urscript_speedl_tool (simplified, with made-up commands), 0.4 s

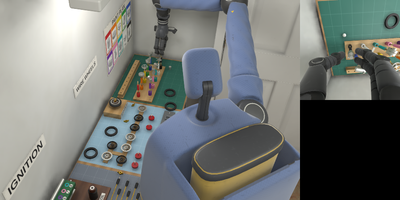R 79 1116 1720, -1 100 -3, -37 -3 -93, 27, tips 0 -25 177, 15 24 178, -15 24 178. Base. Camera 1249, 1 66 75, 100 -1 0

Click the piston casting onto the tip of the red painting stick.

speedl(in_tool([0.069, -0.024, -0.084, 0.04, 0.00, 0.00]), a=5)
rq_move(210)
set_thumb([0.000, 0.000, 0.000])
set_index([0.000, 0.000, 0.000])
set_middle([0.000, 0.000, 0.000])
set_base([0.000, 0.000, 0.000])
